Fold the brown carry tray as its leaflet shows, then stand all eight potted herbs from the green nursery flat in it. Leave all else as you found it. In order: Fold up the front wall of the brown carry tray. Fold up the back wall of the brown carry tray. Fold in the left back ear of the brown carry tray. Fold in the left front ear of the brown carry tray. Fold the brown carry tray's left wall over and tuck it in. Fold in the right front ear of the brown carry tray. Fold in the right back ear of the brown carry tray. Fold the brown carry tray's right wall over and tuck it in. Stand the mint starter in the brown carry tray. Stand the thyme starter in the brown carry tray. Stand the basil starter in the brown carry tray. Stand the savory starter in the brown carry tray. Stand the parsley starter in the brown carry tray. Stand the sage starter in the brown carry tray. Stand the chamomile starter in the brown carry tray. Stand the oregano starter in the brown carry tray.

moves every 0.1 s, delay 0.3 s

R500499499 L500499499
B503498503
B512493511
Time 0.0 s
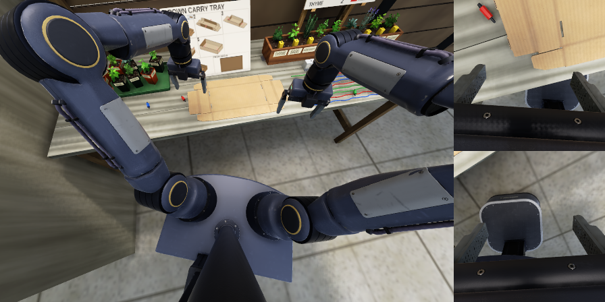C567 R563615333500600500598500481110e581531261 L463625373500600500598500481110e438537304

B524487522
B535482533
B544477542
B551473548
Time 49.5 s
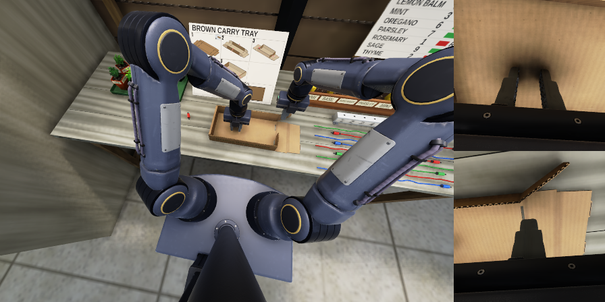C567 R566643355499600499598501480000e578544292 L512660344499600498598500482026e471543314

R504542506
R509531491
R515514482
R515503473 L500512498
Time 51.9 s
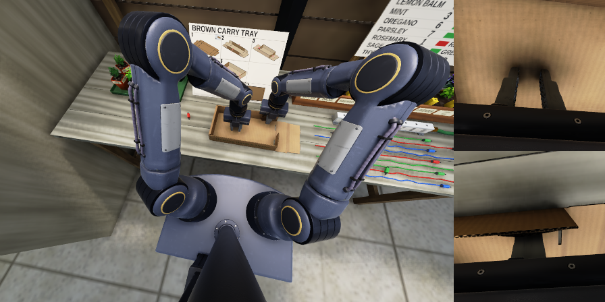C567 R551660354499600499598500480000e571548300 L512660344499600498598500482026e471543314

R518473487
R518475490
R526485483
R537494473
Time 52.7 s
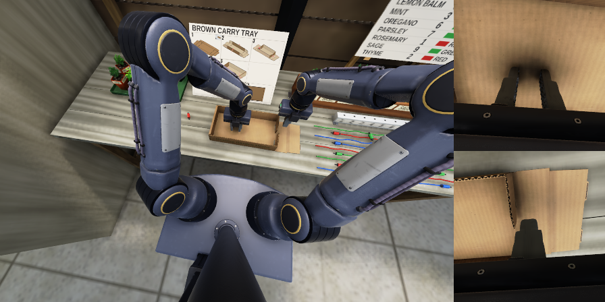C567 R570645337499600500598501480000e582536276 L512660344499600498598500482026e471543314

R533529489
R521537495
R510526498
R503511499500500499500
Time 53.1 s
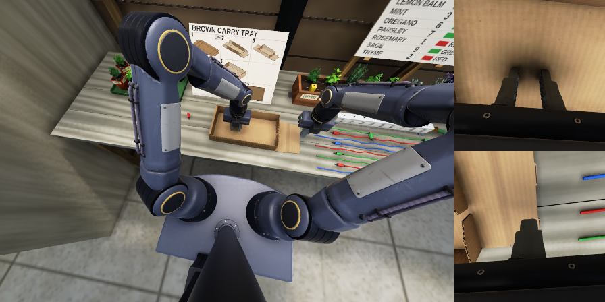C567 R588650327499600500598501480000e587537272 L512660344499600498598500482026e471543314

hold
hold
hold
hold
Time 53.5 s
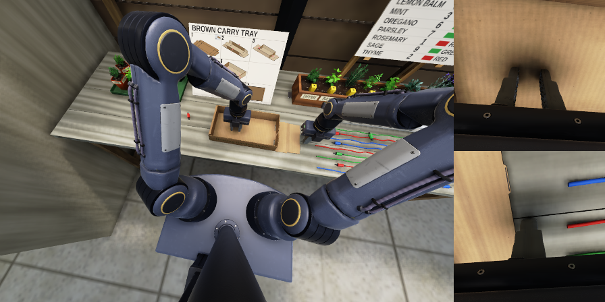C567 R591659326500600499598500480000e589539277 L512660344499600498598500482026e471543314

hold
R499499500
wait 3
R498505501
R497509502
R494508501500499500500
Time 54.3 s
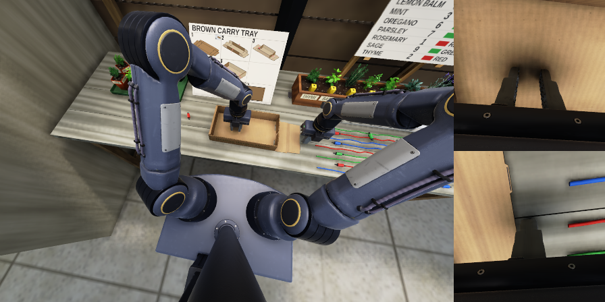C567 R591658326500600499598500480000e589539277 L512660344499600498598500482026e471543314

R492504501
R490501501
R492500502
R493496502
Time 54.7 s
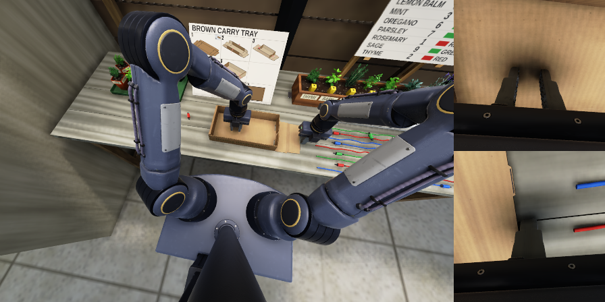C567 R589661326500600500598500481000e588540279 L512660344499600498598500482026e471543314

R493492502
R493488502
R492486502
R491484502
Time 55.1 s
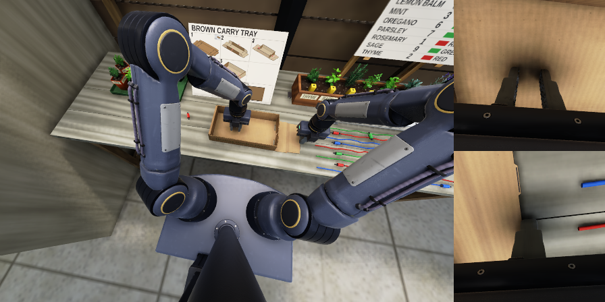C567 R588660327501600499598499481000e587540279 L511660344499600498598500482026e471543314

R489484502
R487486503
R489491503
R501501500
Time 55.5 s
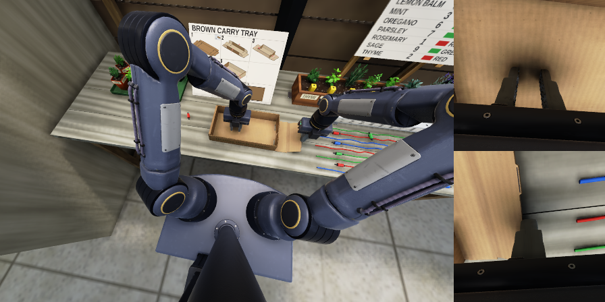C567 R586653327501600499598499481000e586537275 L511660344499600498598500482026e471543314

R514512498
R516519498
R510521498
R504517499
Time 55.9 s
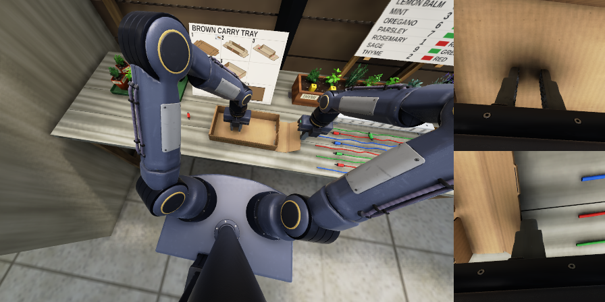C567 R587653327500600499598500481000e587537274 L512660344500600498598500482026e471543314

R500512500
R495505501
R490499501500500501500
R490494501501500506500
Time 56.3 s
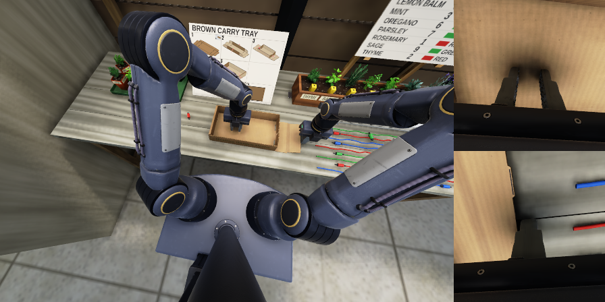C567 R590660326500600499598500481000e588540278 L512660344500600498598500482026e471543314

R491489501502500512500
R488486502503500516500
R485486502504500519500
R480489503504500520500
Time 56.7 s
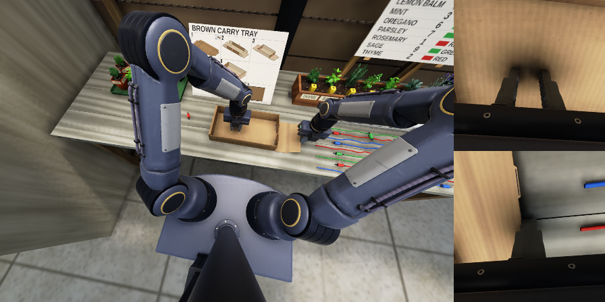C567 R587659327492600501598508481000e590540276 L511660344499600498598500482026e471543314

R476494504504500520500
R474500504503500519500
R478504504503500517500
R488508503502500507500
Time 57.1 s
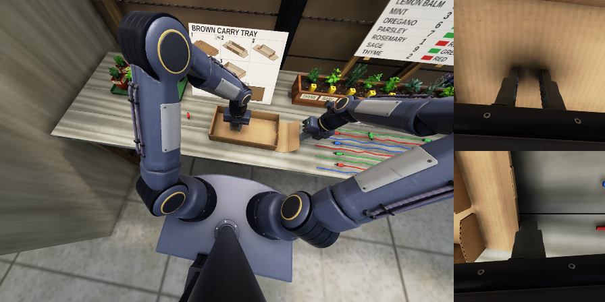C567 R582654328469595506593532482000e595541272 L511660344499600498598500482026e471543314

R493512502499500495500
R496515501497500487500
R496518500497500484500
R495519500496500483500
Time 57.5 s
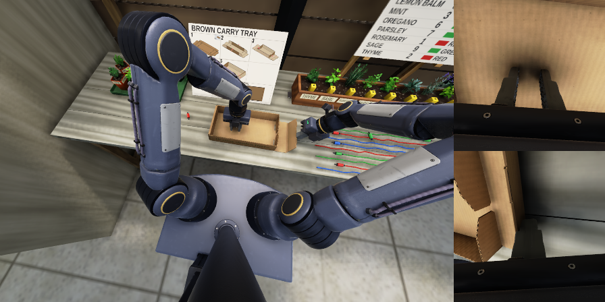C567 R577656329458590508588543482000e599544273 L511660345499600499598500482026e471543314

R493518501495500481500
R494511503496499480500
R494502502497499481500
R494498502498500488500
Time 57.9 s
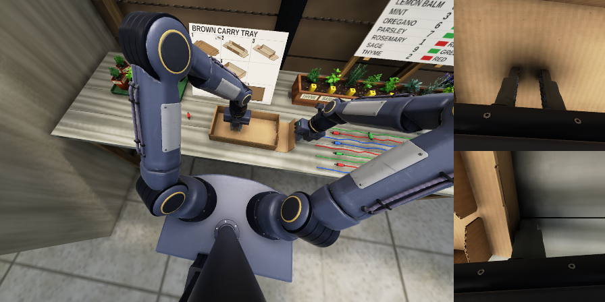C567 R577660329480598503596520480000e591542279 L512660344499600498598500482026e471543314

R496493502499500494500
R495489502501500501500
R494487502502500506500
R493488502502500511500
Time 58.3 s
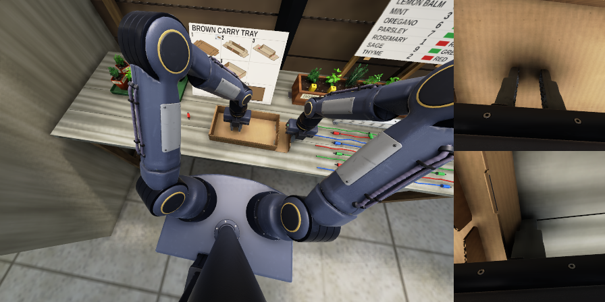C567 R576660329499600499598501480000e582539283 L512660344499600498598500482026e471543314

R491487502503500515500
R489487503504500517500
R488487503504500516500
R491491502502500511500
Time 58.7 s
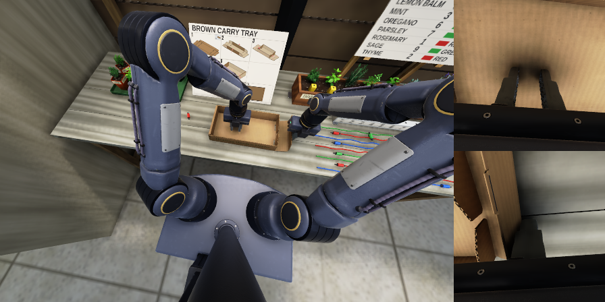C567 R574655329489599501597511481000e584538278 L512660344499600498598500482026e471543314

R495496502
hold
R498499501
R500500501501500500530
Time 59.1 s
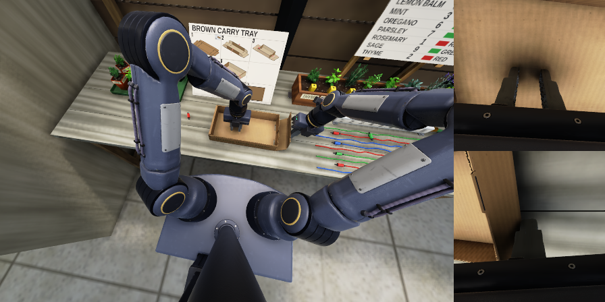C567 R571651330471596505594529481000e590539273 L512660344499600498598500482026e471543314

R512503498501500498500
R524506496500500496500
R528508495499500493500
R522510496498501490500
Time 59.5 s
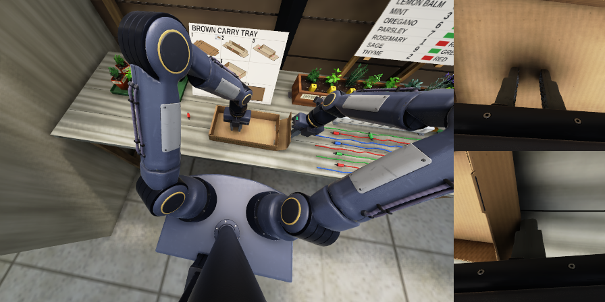C567 R572652330471596505594529482000e590539273 L512660344499600498598500482026e471543314

R510511498498500490500
R499512500498500492500
R494510500499500495500
R493507500500500499500
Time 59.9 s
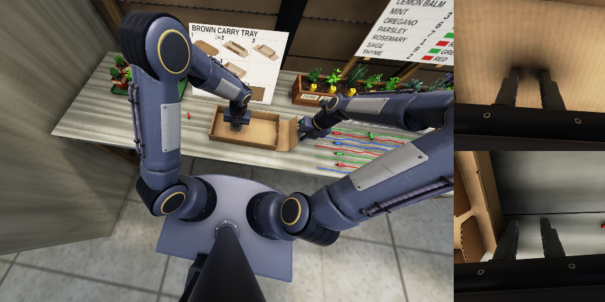C567 R582656328482598503596518481030e590539274 L512660344499600498598500482026e471543314

R491502499501500505500
R490498500502500511500
R488495500503500516500
R487493500504500518500
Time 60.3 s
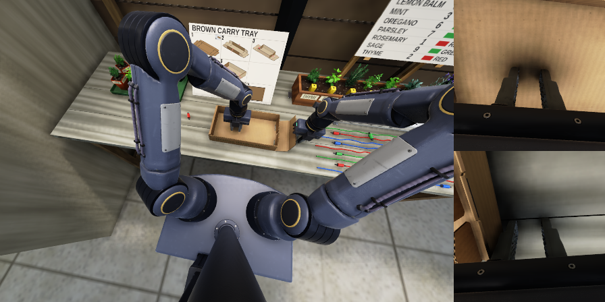C567 R580659328486599502597514481030e588540278 L512660344500600498598500482026e471543314

R486492500504500519500
R484492501503500519500
R483494501503500519500
R481495501504500519500
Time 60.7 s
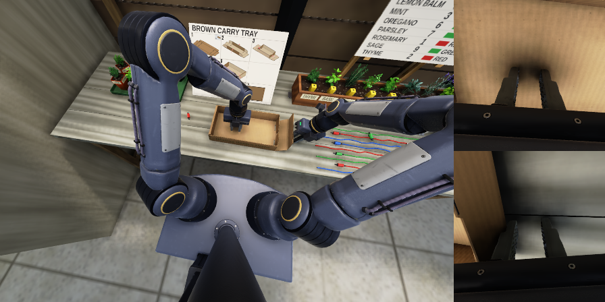C567 R575657328464593507591536482030e595542275 L512660344499600498598500482026e471543314

R481495500504500518500
R483494500503500516500
R487490499502500511500
R491486499501500506500
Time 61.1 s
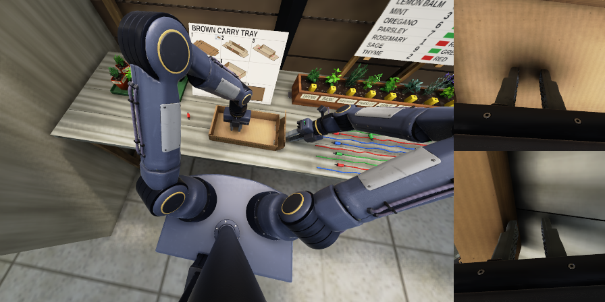C567 R568654329441580512578560484030e603547273 L512660344499600498598500482026e471543314

R491485499
R489487500499499501500
R488491502493500501500
R488494504486500502500
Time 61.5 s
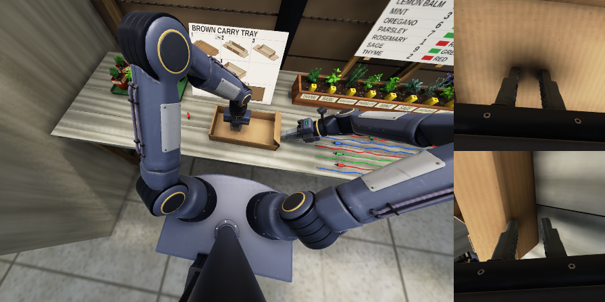C567 R564650329431571514569571486030e606549271 L512660344499600498598500482026e471543314

R488498504483500503500
R490500504483500502500
R494501502486498496500
R498502501489496489500
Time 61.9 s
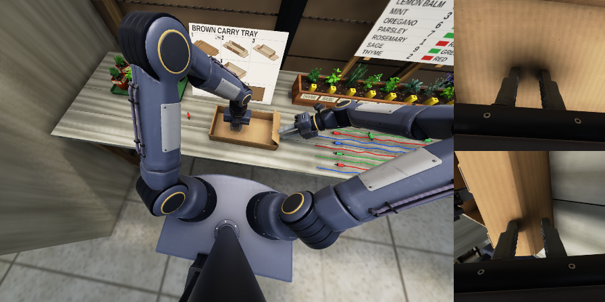C567 R559646330429570504568570477030e604548273 L512660344499600498598500482026e471543314

R499503500490495485500
R499505500491495484500
R499507500491494484500
R498509500491493484500
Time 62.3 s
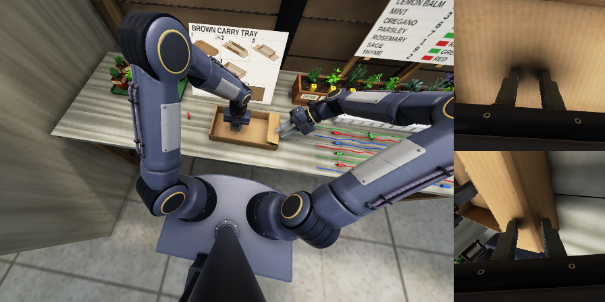C567 R557646331438577486576555466030e598548282 L512660344499600498598500482026e471543314

R498509499491493484500
R498510499491493484500
R498510499491492484500
R498510499491492484500
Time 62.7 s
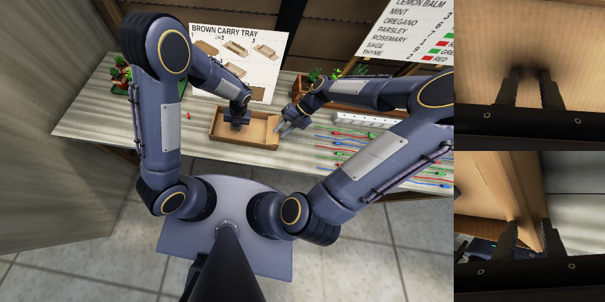C567 R557648331455585472587536467030e592547288 L512660344500600498598500482026e471543314

R499509498491491485500
R499508498491492486500
R500507499490495492500
R500506499490497498500
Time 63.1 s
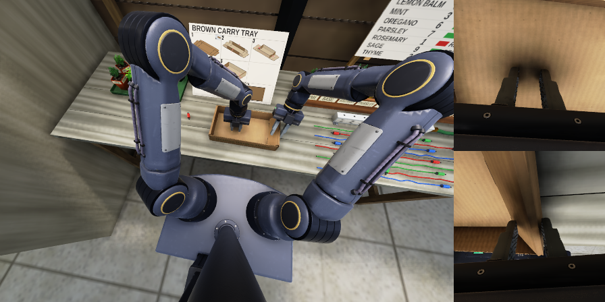C567 R556652330481587455597509476030e581550299 L512660344500600498598500482026e471543314

hold
R501503499498500500500
hold
R501501499
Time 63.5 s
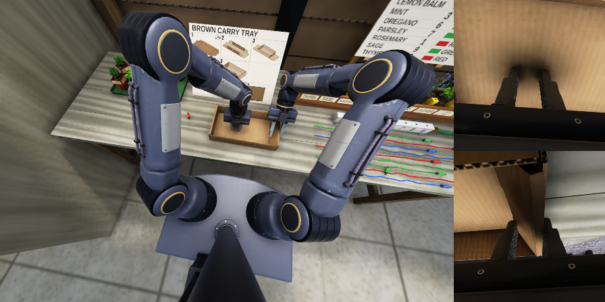C567 R556654330489582444598500481030e577554305 L512660344500600498598500482026e471543314

R501501499500500500490
R502500499500500500490
R504500499500500500490
R505500498499500500500
R506499498498500500490
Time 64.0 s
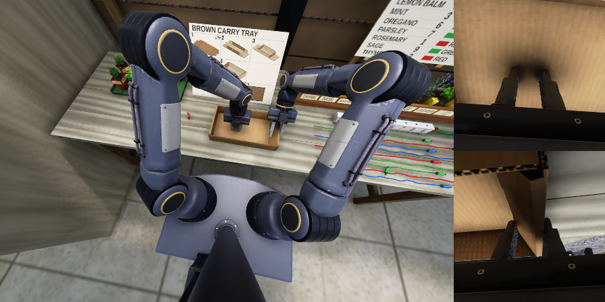C567 R556654330489582443598500481030e577555306 L512660344500600498598500482026e471543314

R504498499498500500490
R504498499498500500479
R503498499498500500500
R502498500497500500500
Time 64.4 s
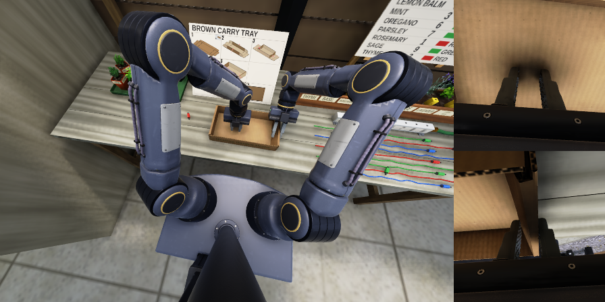C567 R557654330488580442598500481021e578556306 L512660344500600498598500482026e471543313

hold
hold
L499512498
hold
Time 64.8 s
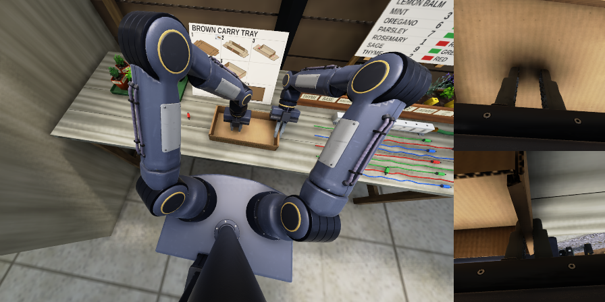C567 R558653330488579440598501481009e578556306 L512660344500600498598500482026e471543314

R500500500499500500506
R500504500496500500500
R500510499493500501500
R500512499491500502506
R500512498490500502506
R500511497489500502500
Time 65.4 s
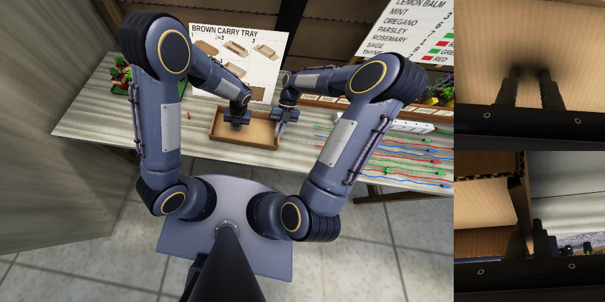C567 R558653330488578438598500481009e578557308 L512660344500600498598500482026e471543314

R500510497489501502506
R500510496488501503500
R500511496486501503500
hold
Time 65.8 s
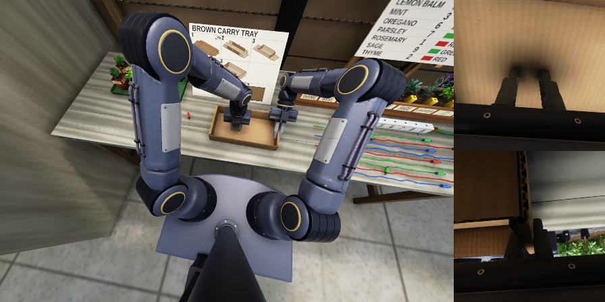C567 R558655330487570430598500481010e577563313 L512660345500600499598500482026e472543314

hold
hold
R500507499493501501517
R501504501499501500500
